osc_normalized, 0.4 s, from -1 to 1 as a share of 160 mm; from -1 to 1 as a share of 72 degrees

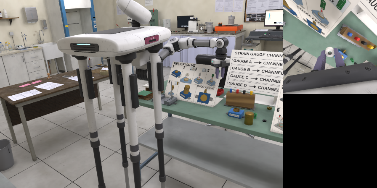R 523 -411 228, 0 1 -100, 68 -73 -1, 25. Base. Camera -995 -805 696, 77 53 -35, 54 -84 -7

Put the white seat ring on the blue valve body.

[-0.271, -0.449, -0.322, -0.001, -0.001, 0.041, 0.61, 0.000, 0.000, 0.000]
